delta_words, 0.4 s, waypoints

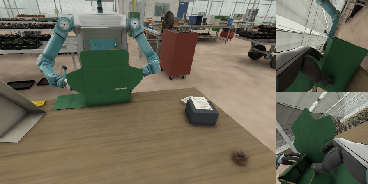R -276 381 722, 96 20 21, 24 -17 -96, 53, tips 23 16 124, 21 84 125, 7 85 125. L -67 386 749, -45 71 -54, 83 55 4, 78, tips 15 0 125, 22 -94 125, 4 -93 126. Base. Camera 1287, 2 49 87, 100 -3 0

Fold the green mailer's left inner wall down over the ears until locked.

R down 8 tipaway 1 open 8t492493500i500500500m498500500 L left 8 down 8 near 8 tipaway 5 ccw 2 tipright 13 close 1t500499499i500500501m500500500 B500500500
